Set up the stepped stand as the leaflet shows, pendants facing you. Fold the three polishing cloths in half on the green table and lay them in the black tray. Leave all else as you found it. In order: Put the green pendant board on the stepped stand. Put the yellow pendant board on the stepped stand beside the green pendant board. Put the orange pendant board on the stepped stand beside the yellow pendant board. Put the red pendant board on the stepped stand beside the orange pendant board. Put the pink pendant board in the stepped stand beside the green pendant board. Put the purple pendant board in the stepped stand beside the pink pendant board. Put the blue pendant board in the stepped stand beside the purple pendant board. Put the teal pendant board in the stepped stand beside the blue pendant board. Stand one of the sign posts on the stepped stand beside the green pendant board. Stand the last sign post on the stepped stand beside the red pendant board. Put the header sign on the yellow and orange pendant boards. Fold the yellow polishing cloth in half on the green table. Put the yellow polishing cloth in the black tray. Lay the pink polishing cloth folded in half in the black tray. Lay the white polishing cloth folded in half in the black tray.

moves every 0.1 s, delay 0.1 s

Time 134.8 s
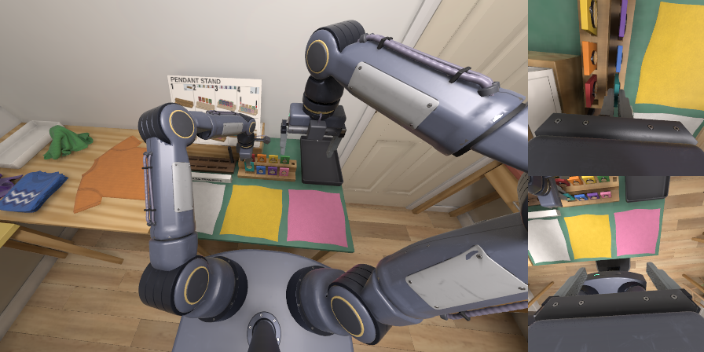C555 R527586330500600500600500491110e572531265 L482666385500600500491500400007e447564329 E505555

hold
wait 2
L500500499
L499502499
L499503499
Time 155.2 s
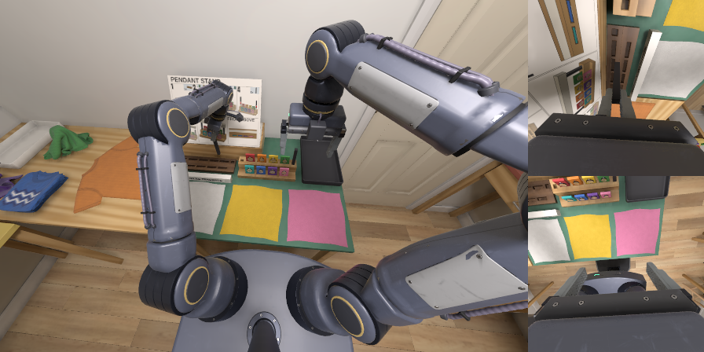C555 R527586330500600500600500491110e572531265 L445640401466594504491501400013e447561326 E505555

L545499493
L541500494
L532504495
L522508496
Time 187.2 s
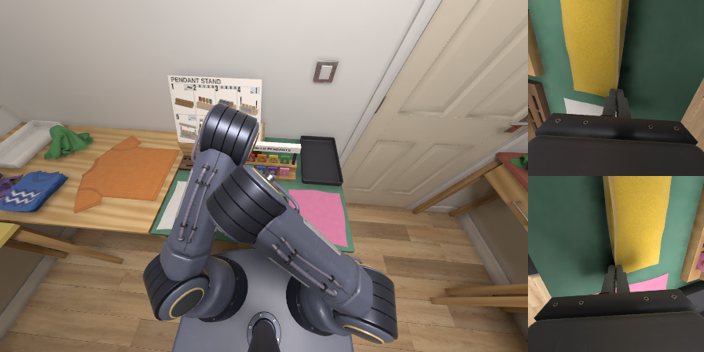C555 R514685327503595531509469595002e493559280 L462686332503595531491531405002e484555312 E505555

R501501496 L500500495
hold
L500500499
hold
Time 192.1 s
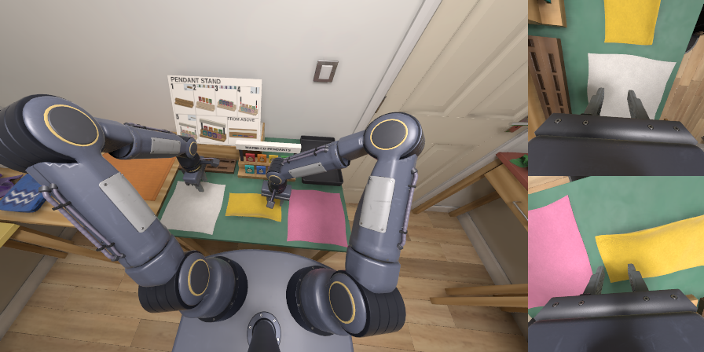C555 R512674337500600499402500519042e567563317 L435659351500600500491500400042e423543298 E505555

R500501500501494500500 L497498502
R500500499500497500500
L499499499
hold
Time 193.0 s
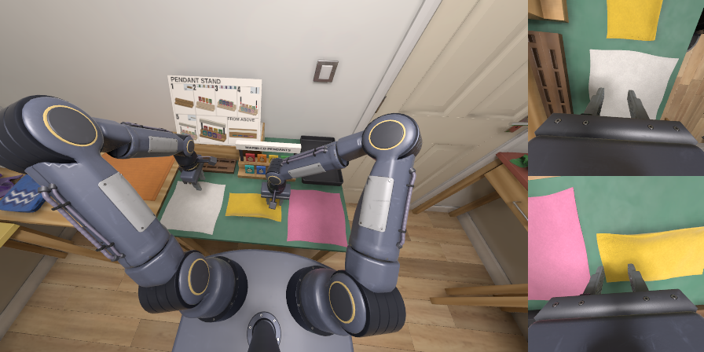C555 R511675337500600499400500510042e566565318 L433658352500600500491500400042e423543298 E505555

R496516501
R497516501
R499515499
R500513499
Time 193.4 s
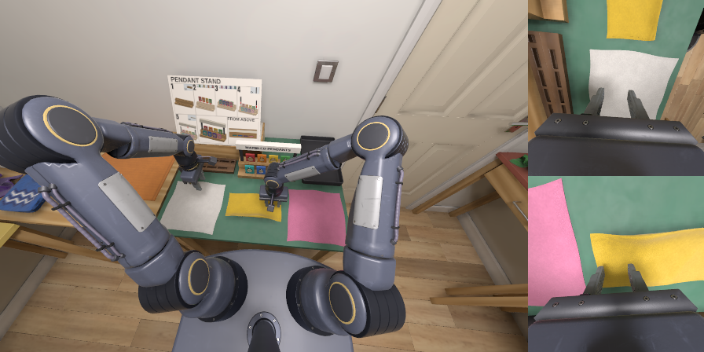C555 R510682338500600500400500509042e563568321 L433658352500600500491500400042e423543298 E505555

R500510499 L501499499
R501505500
hold
hold
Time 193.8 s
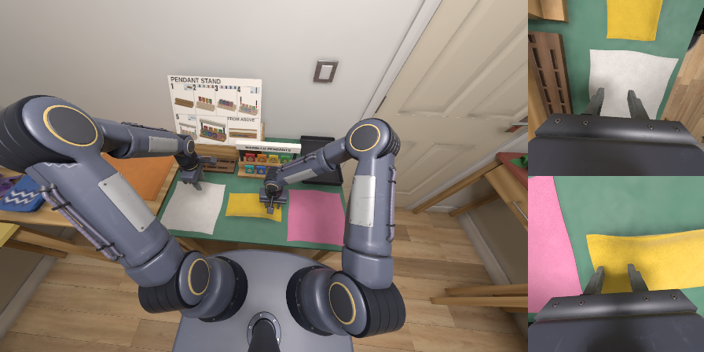C555 R510686338500600500400500509042e562571323 L433658352500600500491500400042e423543298 E505555

hold
R500500499
R500501499
R500502499
R500503499
R500503499
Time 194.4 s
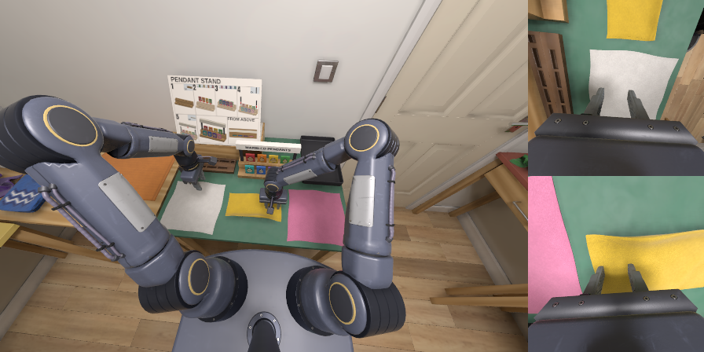C555 R510687338500600500400500509042e561571323 L433658352500600500491500400042e423543298 E505555

R501502499
R501502499
R501503499
hold
R501502499
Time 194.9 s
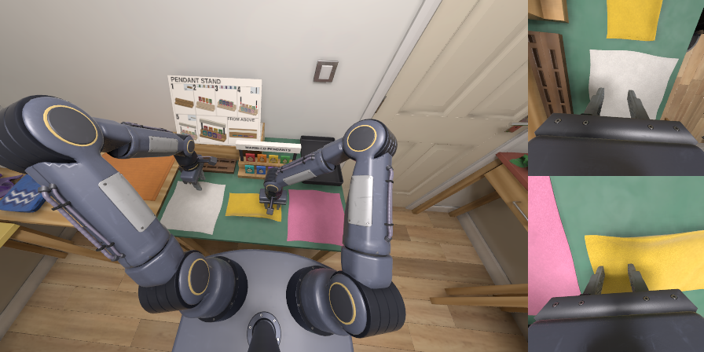C555 R510688338500600500400500509042e561572324 L433659352500600500491500400042e423543298 E505555

hold
hold
R501502499500500501495
hold
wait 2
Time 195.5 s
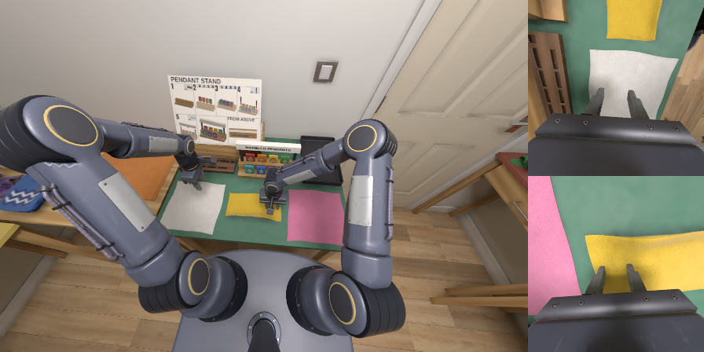C555 R510688338500600500400500509038e561572324 L433658352500600500491500400042e423543298 E505555

R500502499500500501494
hold
hold
hold
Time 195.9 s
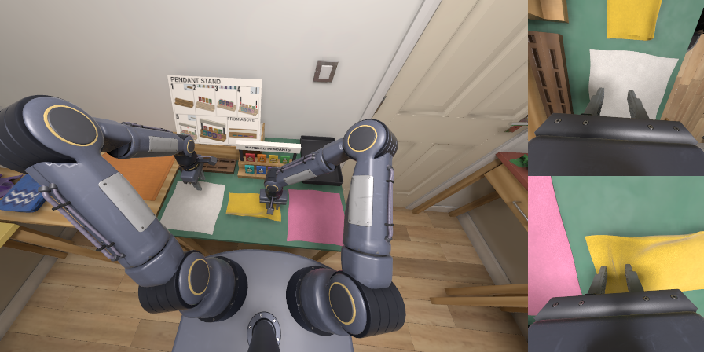C555 R510688338500600500400500509032e561572324 L433658352500600500491500400042e423543298 E505555

R499502499500500501494
hold
hold
hold
R499502499500500501494
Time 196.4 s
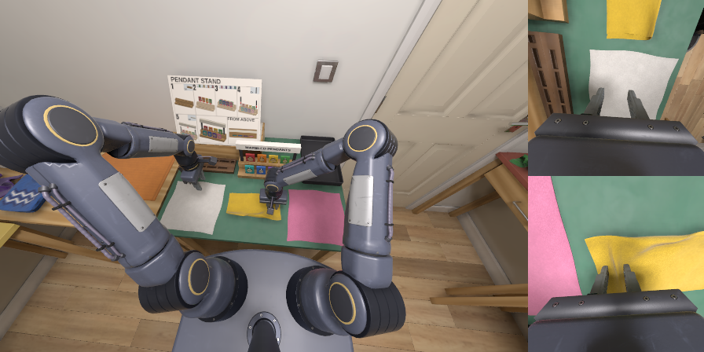C555 R510688338500600500400500509027e561572324 L433658352500600500491500400042e423543298 E505555

hold
hold
hold
R500502499500500501493
hold
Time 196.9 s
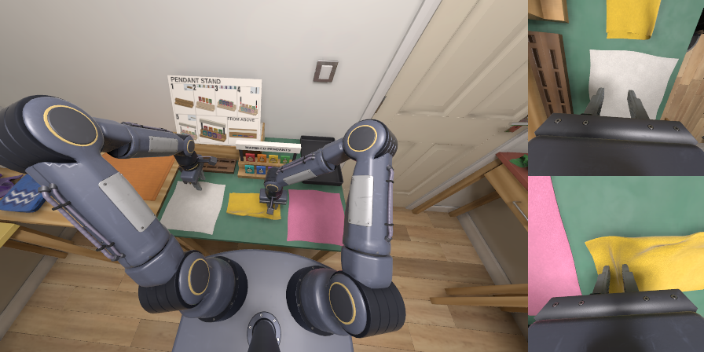C555 R510688338500600500400500509015e561572324 L433658352500600500491500400042e423543298 E505555

hold
hold
R500502499500500500495
hold
hold
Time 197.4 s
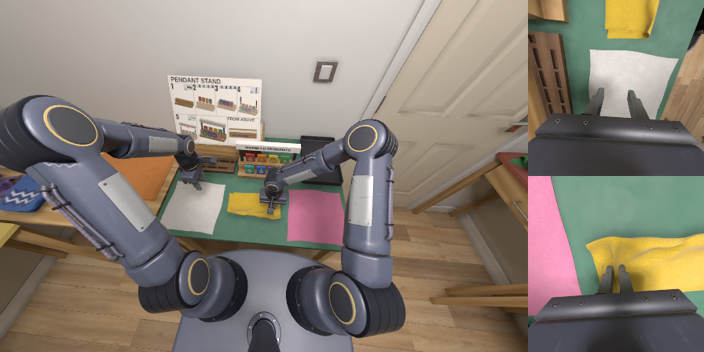C555 R510688338500600500400500509010e561572324 L433658352500600500491500400042e423543298 E505555

hold
R499502499501500501497
R499502499501500501497
hold
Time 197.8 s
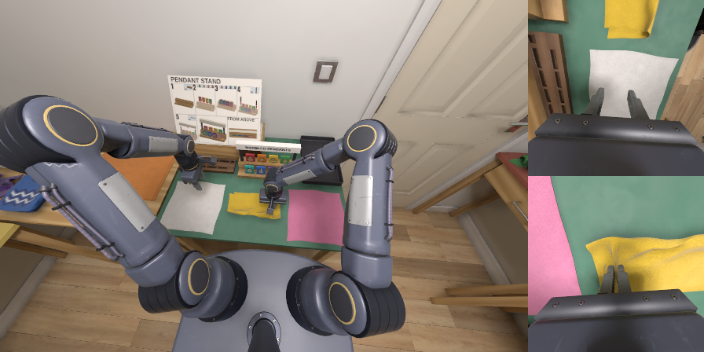C555 R510688338500600500400500509006e561572324 L433658352500600500491500400042e423543298 E505555

hold
R500502499500500501495
hold
hold
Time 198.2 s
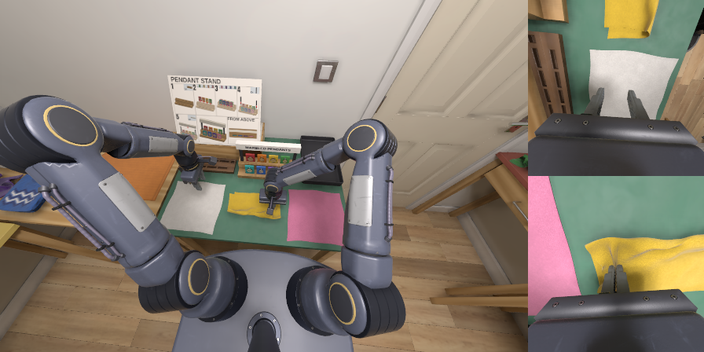C555 R510688338500600501400500509002e561572324 L433658352500600500491500400042e423543298 E505555

hold
hold
hold
R501502499500500500512
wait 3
R501501499
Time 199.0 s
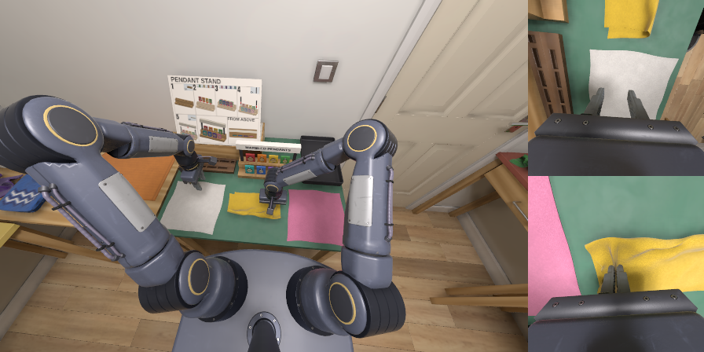C555 R509688338500600500400500509010e561572324 L433658352500600500491500400042e423543298 E505555

hold
R502502498500500500506
hold
hold
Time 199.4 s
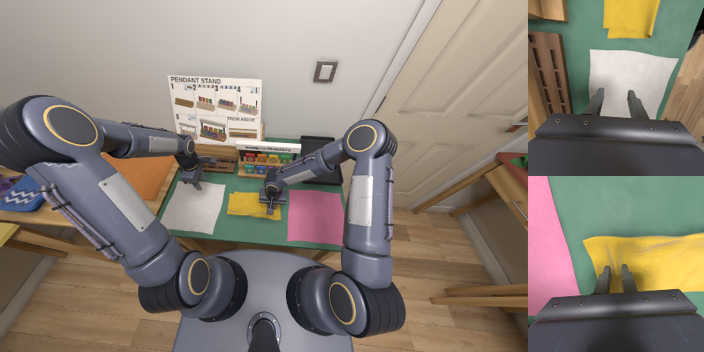C555 R509688338499600501400499509019e561572324 L433658352500600500491500400042e423543298 E505555

hold
R503502499500500500507
hold
R503502499
hold
R503502499500500500506
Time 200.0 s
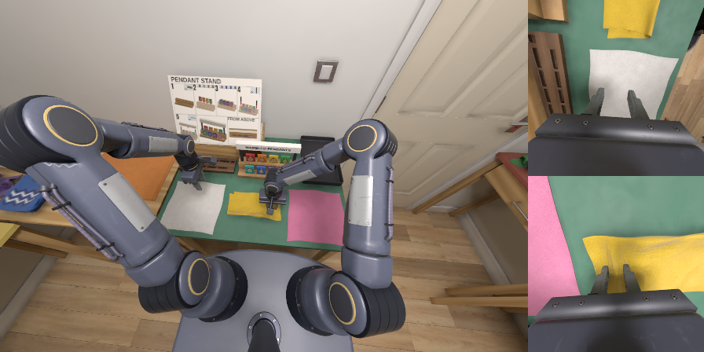C555 R509688338499600501400499509026e561572324 L433658352500600500491500400042e423543298 E505555

hold
hold
R502501499
R502502499500500500507
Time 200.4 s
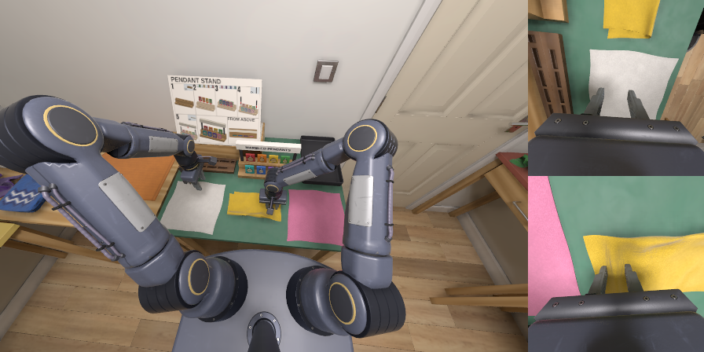C555 R509688338499600501400499509031e561572324 L433658352500600500491500400042e423543298 E505555

hold
hold
R502501499
R502501499500500500507
R502502499
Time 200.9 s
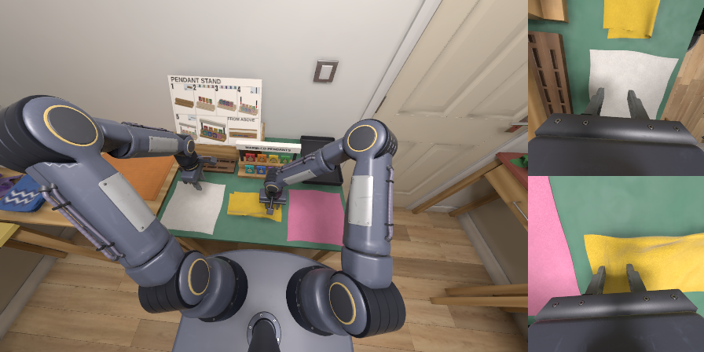C555 R509688338500600501400499509044e561572324 L433658352500600500491500400042e423543298 E505555

hold
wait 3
R502496498 L504502500
R502491499499501500497 L509505500500500500497
R503485501499502500500 L513508501
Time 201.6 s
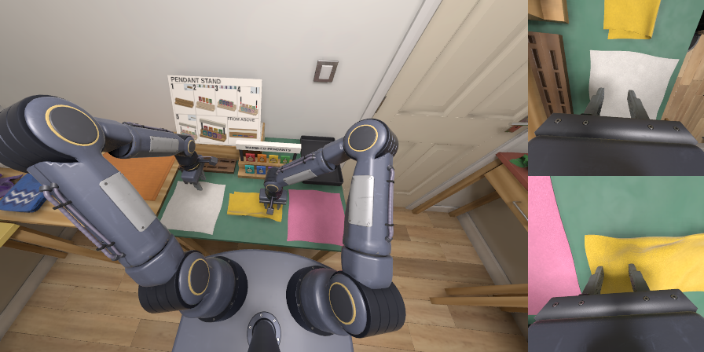C555 R510687338500600500400500509045e561571323 L434659352500600500491500400042e423543299 E505555

R503482502500503500500 L515510501
R503487501500507500500 L514509501
R502493501500512500500 L511506500
R502497501500516500500 L510505500
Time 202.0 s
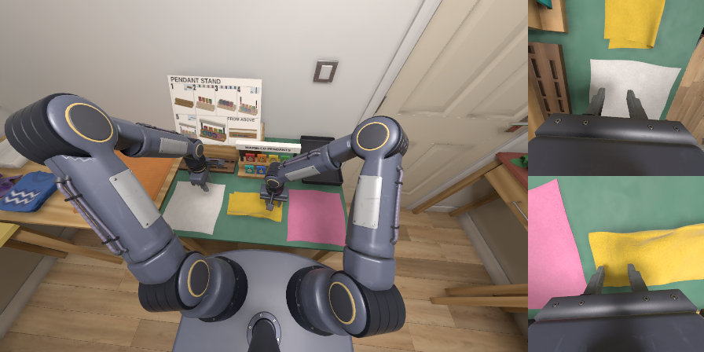C555 R511682338500600500401500517042e563568321 L439663353500600500491500400039e425545303 E505555

R502497501500518500500 L511505499
R502498501500519500500 L511506499
R502498502500519500500 L511506499
R503498503500519500500 L511506499
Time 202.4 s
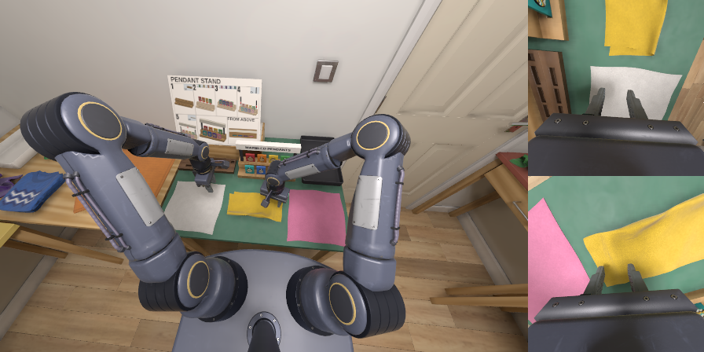C555 R511681339500600500409500541042e562566320 L444666353500600500491500400039e427546305 E505555

R503498503500519500500 L511506500
R503498502500518500500 L511506500
R503498502500519500500 L511506499
R504499502500519500500 L511505499
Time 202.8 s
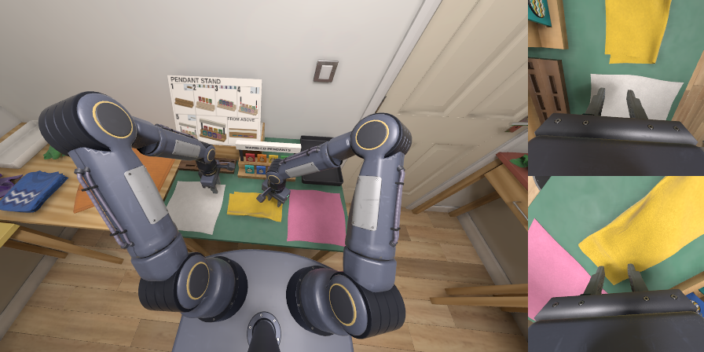C555 R512680341500600499424500564042e561564319 L448669353500600500490500400039e430547309 E505555

R503499502500519500500 L511505500
R503499503500519499500 L512506500
R503498503500519500500 L512506499
R503498503500519500500 L511506499
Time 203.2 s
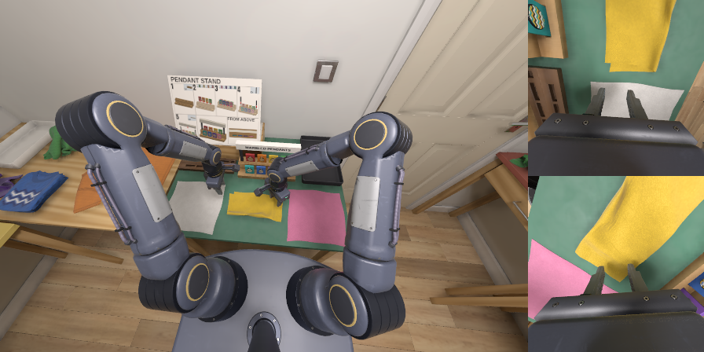C555 R513680342500600499444501583042e560563318 L453671353500600500491500400039e432549311 E505555

R504499502500518500500 L511506499
R503499502501518500500 L511506500
R503498502500519500500 L511506500
R503498502500519500500 L511506500
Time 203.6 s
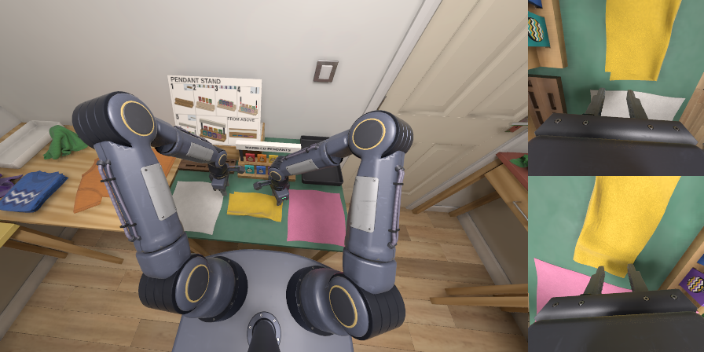C555 R515679344500600500469500595042e558561317 L457674353500600500491500400039e435550314 E505555

R503498503500519500500 L511505500
R503499502500517500500 L510505499
R503499502500515500500 L509504499
R502499502500513500500 L508504500
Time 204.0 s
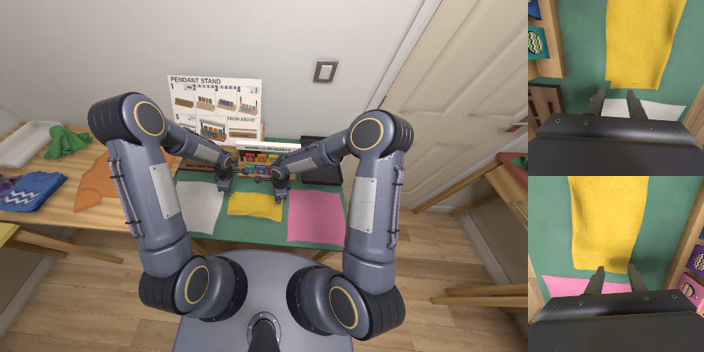C555 R516679345500600499494501600042e557560316 L461677353500600500491500400039e439552317 E505555

R501498501500511500500 L507503500
R501499500500507500500 L504502499
R502499500500504500500 L503501499
R501499500500502500500
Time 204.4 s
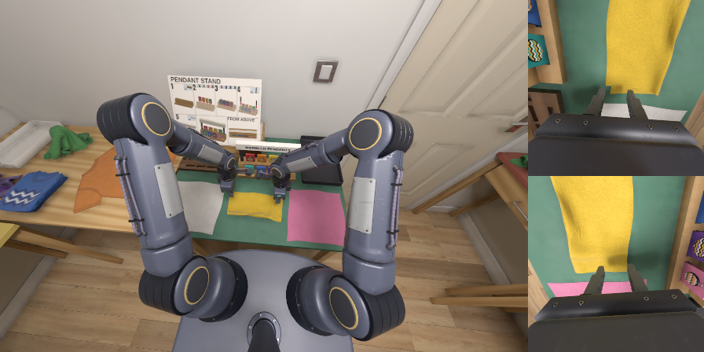C555 R516679346500600499508501600042e556559316 L464678353500600500491500400039e441553318 E505555

hold
R500500499
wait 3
B496500500
B483500500
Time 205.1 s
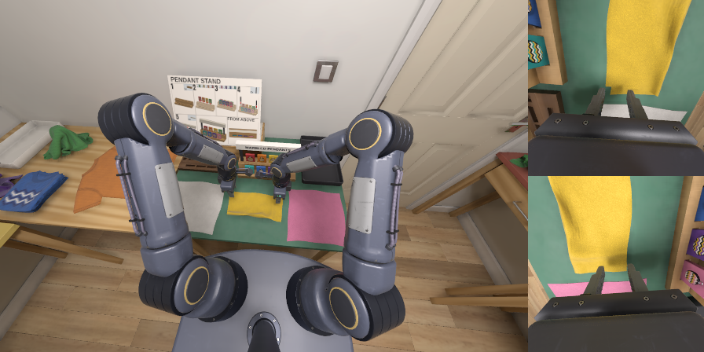C555 R516679346500600499509501600042e556560316 L464678354500600500491500400039e441553318 E505555

B467500500
B455500500
B450500500
B455500500
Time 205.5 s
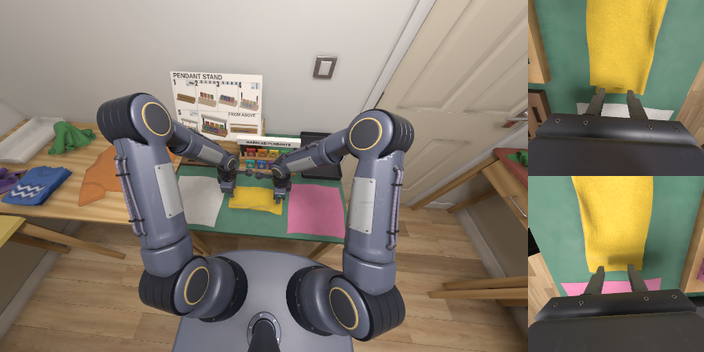C555 R516679345500600499509501600042e556559315 L464678353500600500491500400039e441553317 E505555

B468500500
B486500500
hold
hold
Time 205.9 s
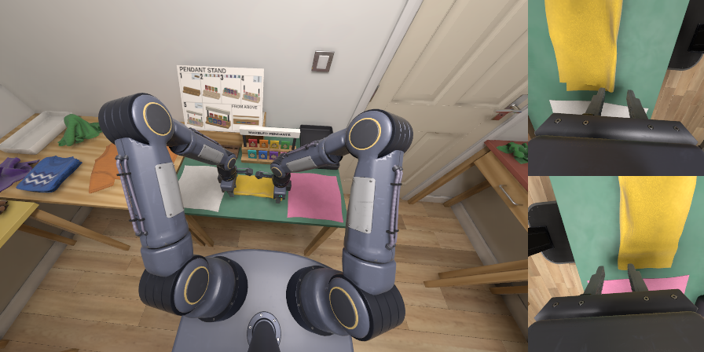C555 R516678347500600500509500600042e556560317 L464678355500600500491500400039e441553320 E505555

hold
hold
hold
hold
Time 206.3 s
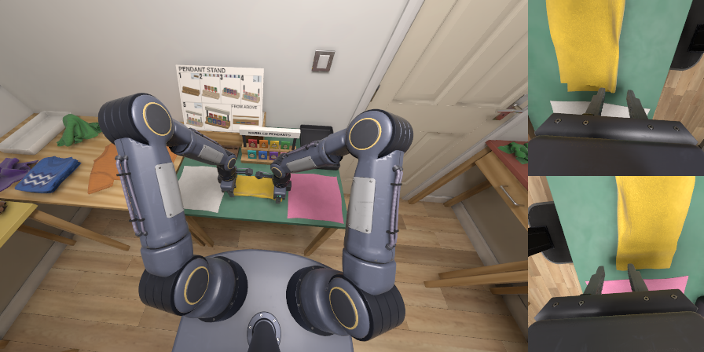C555 R516679346500600499509501600042e556560315 L464678353500600500491500400039e441553318 E505555

hold
R500502501501500500492 L501503500501500500495
R499506502503500500484 L502507501502500500489
R499509504504500499500 L503510502502500500500
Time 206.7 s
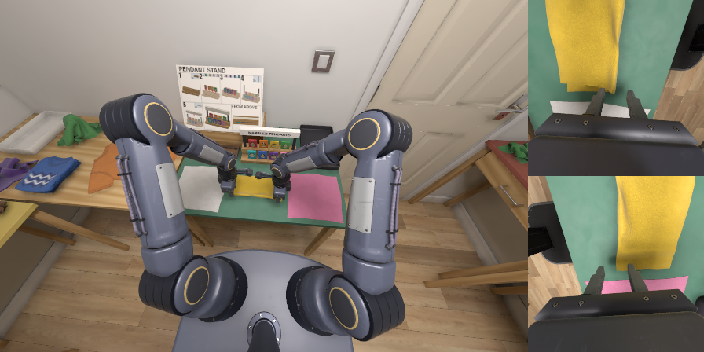C555 R516679346500600500509500600042e556560316 L464679354500600501491501400039e441553319 E505555

R499511504505500499500 L504512502502500500500
R500511503 L503512502
R501511501 L501512501501500500500
R500510500 L500510501
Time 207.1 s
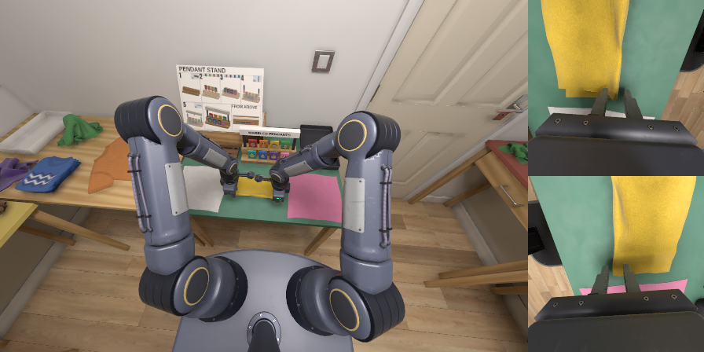C555 R516684348501600505509495599026e552561317 L465684355500600503491503400028e444556322 E505555

R500508499 L500508500
R500504499
hold
hold
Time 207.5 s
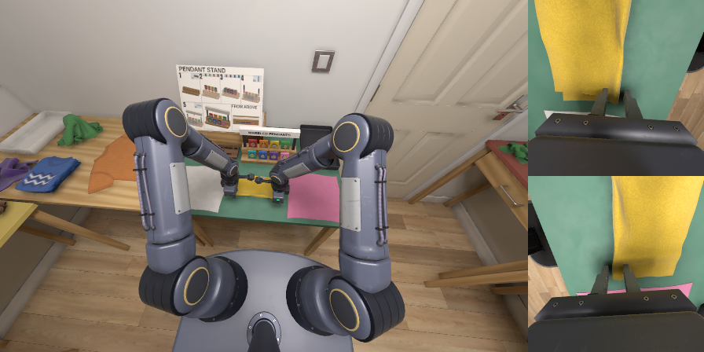C555 R516687348501600505509495599026e550563319 L465687355500600503491503400028e445558324 E505555

hold
R500500499 L501500499
R500501499 L501501499
R500502499 L500502499
R501502499 L500502499
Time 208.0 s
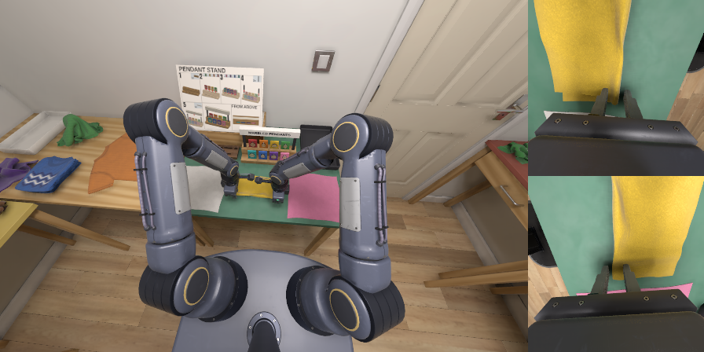C555 R516687348501600505509495599026e550563319 L465687355500600503491503400028e446559324 E505555

R500502499 L500502499
R500502499
L500501499
R500502499 L500502499
hold
